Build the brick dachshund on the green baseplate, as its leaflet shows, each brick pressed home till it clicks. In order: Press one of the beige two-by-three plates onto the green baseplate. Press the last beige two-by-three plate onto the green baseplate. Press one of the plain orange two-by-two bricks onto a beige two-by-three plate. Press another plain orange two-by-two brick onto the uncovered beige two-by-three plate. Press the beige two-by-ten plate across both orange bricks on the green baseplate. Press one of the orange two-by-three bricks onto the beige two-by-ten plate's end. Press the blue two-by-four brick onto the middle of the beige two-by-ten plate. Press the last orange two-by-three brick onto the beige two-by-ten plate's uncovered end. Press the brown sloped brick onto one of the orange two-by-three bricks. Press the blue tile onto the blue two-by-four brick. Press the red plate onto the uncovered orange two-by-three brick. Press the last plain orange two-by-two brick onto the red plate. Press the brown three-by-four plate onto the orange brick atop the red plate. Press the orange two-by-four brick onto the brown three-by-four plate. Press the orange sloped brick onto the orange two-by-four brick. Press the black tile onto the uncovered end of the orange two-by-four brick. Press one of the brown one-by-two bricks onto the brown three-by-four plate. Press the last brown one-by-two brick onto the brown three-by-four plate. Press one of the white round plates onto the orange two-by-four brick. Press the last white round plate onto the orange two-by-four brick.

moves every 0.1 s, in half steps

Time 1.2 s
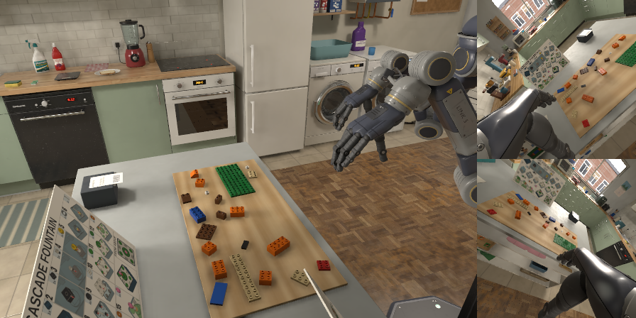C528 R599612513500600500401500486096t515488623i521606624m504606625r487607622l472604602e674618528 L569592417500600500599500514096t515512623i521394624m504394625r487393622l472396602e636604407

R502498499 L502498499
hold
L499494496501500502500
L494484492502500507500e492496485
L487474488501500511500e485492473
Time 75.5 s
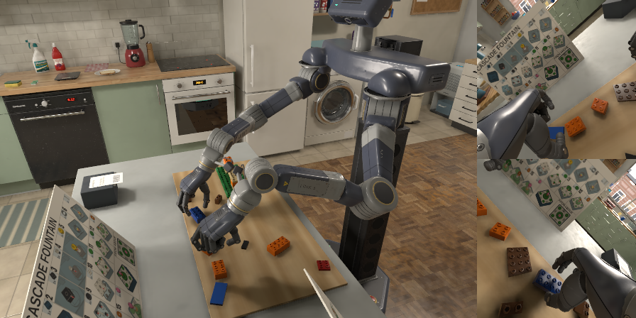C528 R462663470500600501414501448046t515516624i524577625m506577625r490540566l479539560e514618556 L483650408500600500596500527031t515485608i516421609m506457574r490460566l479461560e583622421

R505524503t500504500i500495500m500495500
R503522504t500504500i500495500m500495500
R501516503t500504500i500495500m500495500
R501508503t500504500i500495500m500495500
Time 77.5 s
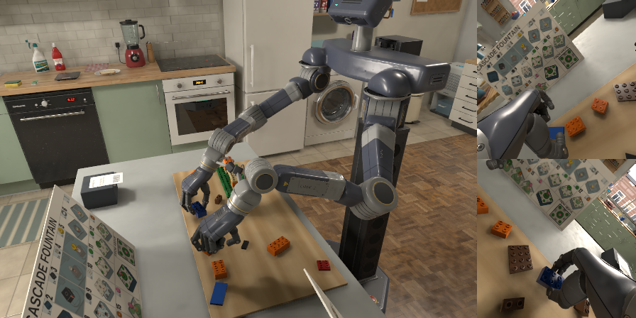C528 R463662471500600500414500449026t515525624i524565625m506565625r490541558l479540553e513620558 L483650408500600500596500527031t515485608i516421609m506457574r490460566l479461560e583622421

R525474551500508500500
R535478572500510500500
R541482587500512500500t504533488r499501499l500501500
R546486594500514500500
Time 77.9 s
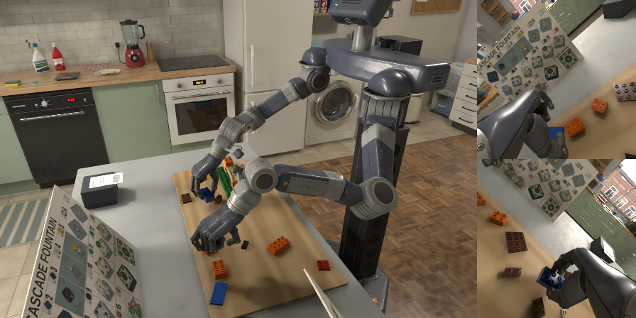C528 R470658487500600500410499456026t515525624i524565625m506565625r490542556l478542551e513625571 L483650408500600500596500527031t515485608i516421609m506457574r490460566l479461560e583622421

R547488596500516500500e513534574
R547488596500516500500e517530572
R548488597501514498500
R548488597503514499500
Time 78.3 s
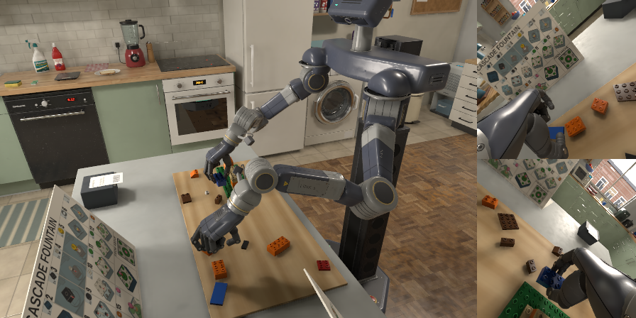C528 R480655508499600499406499466026t515525624i524565625m506565625r490542556l478542551e517633588 L483650408500600500596500527031t515485608i516421609m506457574r490460566l479461560e583622421

R544488593503514499500
R541488587501512498500
R535494575501510498500e530518547
R528498559503510499500
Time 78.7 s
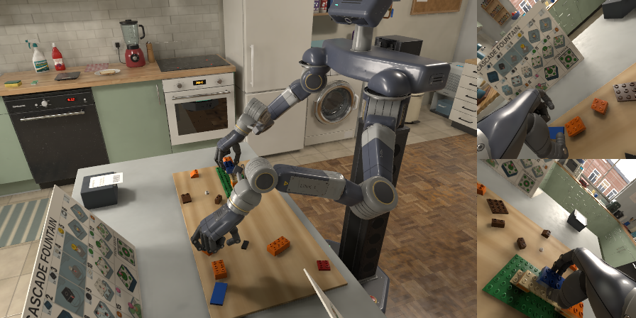C528 R489653525499600499403499475026t515525624i524565625m506565625r490542556l478542551e525639599 L483649408500600500596500527031t515485608i516421609m506457574r490460566l479461560e583622421

R517508536
R510514516
R505510507500500500500
hold
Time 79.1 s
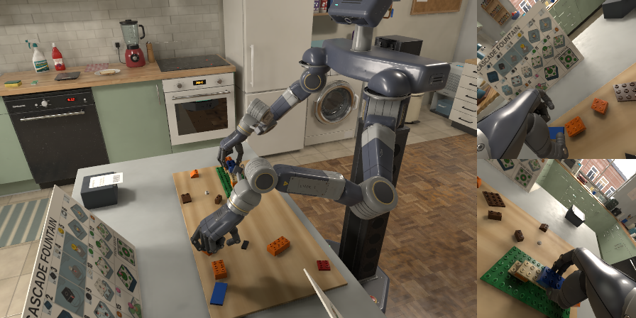C528 R490655528499600500403499477026t515525624i524565625m506565625r490542556l478542551e529642603 L483650408500600500596500527031t515485608i516421609m506457574r490460566l479461560e582622421

hold
hold
R500502504501500498500
R499506506503498499500
R498506508
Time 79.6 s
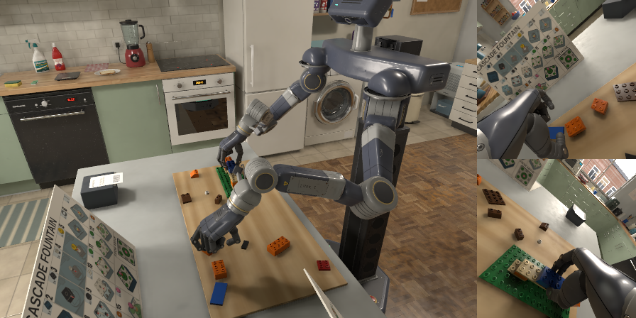C528 R490656529500600501403500476026t515525624i524565625m506565625r490542556l478542551e529642603 L483650408500600500596500527031t515485608i516421609m506457574r490460566l479461560e582622421

R499504506
R501504503
R499506502
R499504502
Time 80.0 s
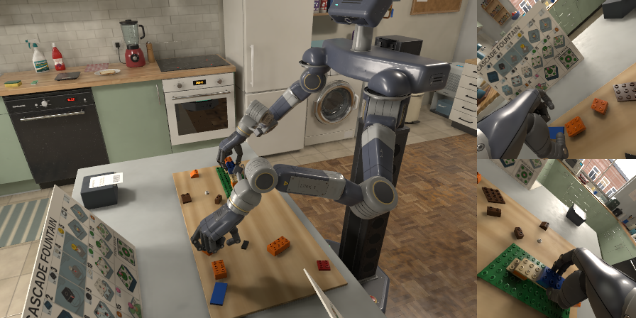C528 R490657529500600501403500476026t515525624i524565625m506565625r490542556l478542551e530642604 L483649408500600500596500527031t515485608i516421609m506457574r490460566l479461560e582622421

hold
hold
R501512503t505536486i497483494m499483492r500501500
R502522501i497482494
R502526501
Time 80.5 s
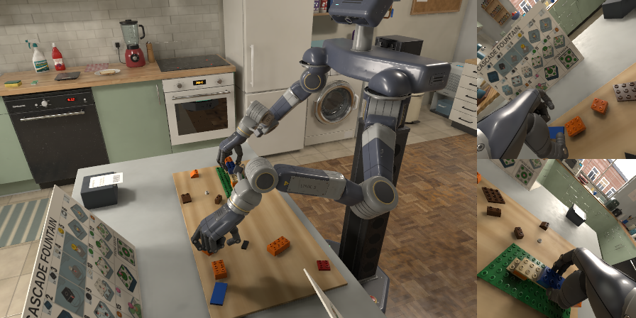C528 R490658529499600500403499476025t515525624i524565625m506565625r490543556l478542551e531643604 L483649408500600500596500527031t515485608i516421609m506457574r490460566l479461560e582622421

R501532503t504536485
R501528503m499483493
hold
hold
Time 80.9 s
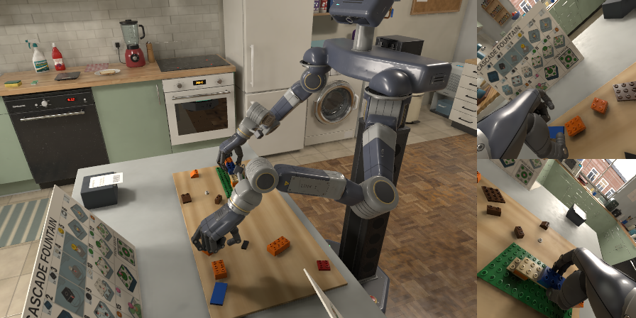C528 R489659529498600500403498476025t515524624i524564625m506564624r490543556l478542551e532644604 L483649408500600500596500527031t515485608i516421609m506457574r490460566l479461560e582622421

R501512503t502520495i499492497m500492497 L496504503t500499499i500500499
R501502503t500500501i500500501m500499500 L494514503
R501498503t500499500i500501500m500501500 L495534504
R504494502t500498500i500503500m500503500 L501550503
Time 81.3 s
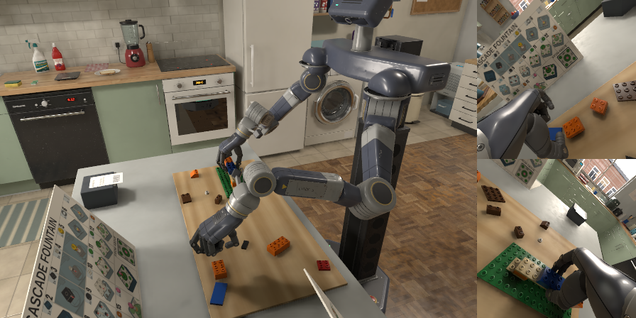C528 R489659529500600501403500476029t515521625i524565626m506565624r490543556l478542551e531643604 L482654409500600500596500527030t515484607i516421608m506457574r490460566l479461560e582623422

R504478505t500498499i500504499m500504500e487486500 L504550502
R503460511t500494499i500509500m500508500r500499502l500499501e480480503 L504542502
R505460539498498499500t500492500i500511501m500511501r500500504l501498505e498488521 L504530502
R507468569498496499500t500494501r500499504l500499503e522500545 L502520501
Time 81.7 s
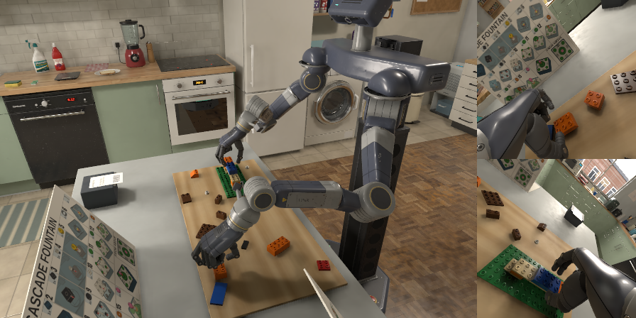C528 R490653531500600501403500475039t515518624i524572625m506572624r490542557l478541552e529641606 L482663409500600500596500527030t515484607i516421608m506457574r490460566l479461560e584628424

R507472594500496500500t500498500i500505500r500497504l501499505e541506560 L501508503
R509472604501496498500m500502500r500498504l501499504e551506563
R510470607501494498500t500501500r500499505e556504561
R511470605501494498500l500500502e558504557 L502500501
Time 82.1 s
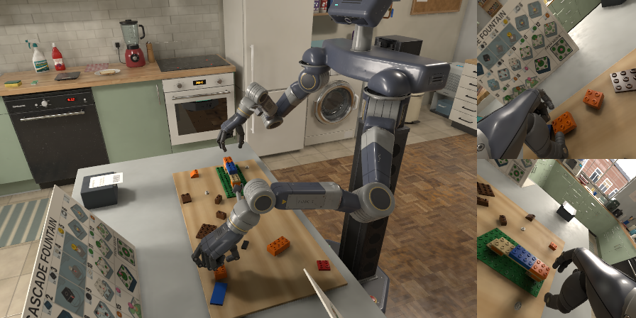C528 R491646554500600501404501472050t515514624i524579625m506579625r490540564l479539558e540642619 L482665409500600500596500527030t515484607i516421608m506457574r490460566l479461560e584628424

R511474600501494498500l500500501e556500547
R508476592r500500501e551498540
R507480578500496500500e541498530
R508486563e532498521
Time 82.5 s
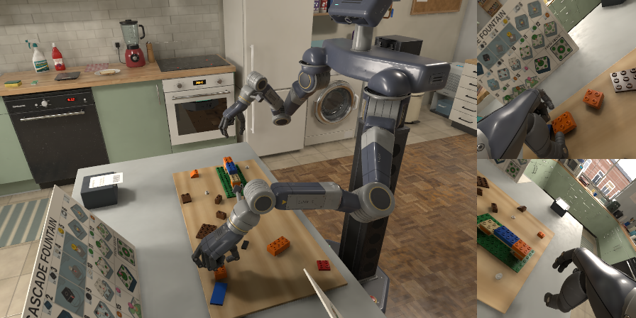C528 R493641574501600500405501468050t515514624i524579625m506579625r490540566l478539559e552642628 L482665409500600500596500527030t515484607i516421608m506457574r490460566l479461560e584628424

R506494544501498498500e525500513
R504500527
R502502513
hold
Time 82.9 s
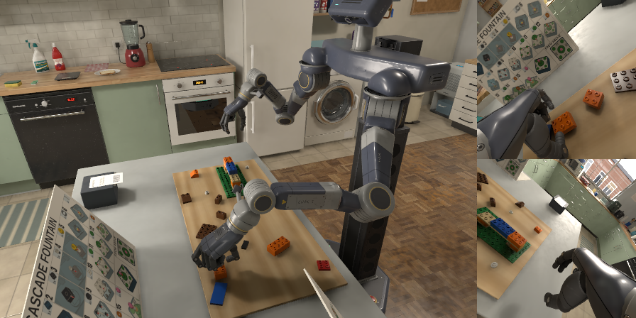C528 R494641581502600501406502467050t515514624i524579625m506579625r490540566l478539559e556643630 L482665409500600500596500527030t515484607i516421608m506457574r490460566l479461560e584628424

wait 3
L503498499
hold
hold
L503498499
hold
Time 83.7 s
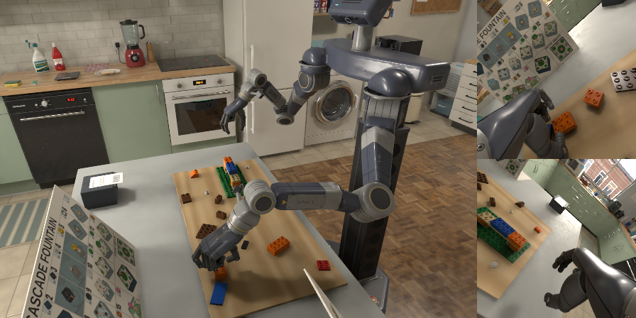C528 R494641581502600501406502467050t515514624i524579625m506579625r490540566l478539559e556643630 L482665409500600500596500527030t515484607i516421608m506457574r490460566l479461560e584628424

hold
L504504502t501496499i501505500
L505510503502502501500
L505514503t501495500i501505500
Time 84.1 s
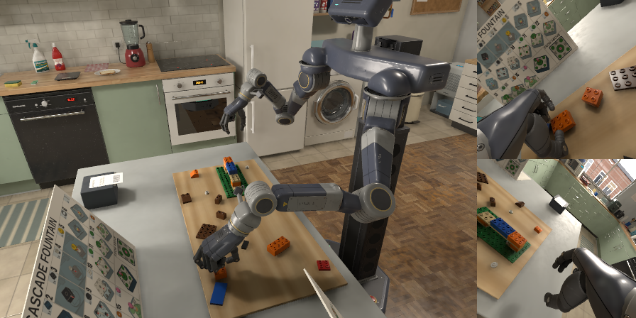C528 R494641581502600501406502467050t515514624i524579625m506579625r490540566l478539559e556643630 L483666409500600500597500526025t516481606i517426608m506457574r490460566l479461560e584629425

L504514500t501496500i501505500
L502512501i500505500
L502510501i500505500
Lt500499500i500505500
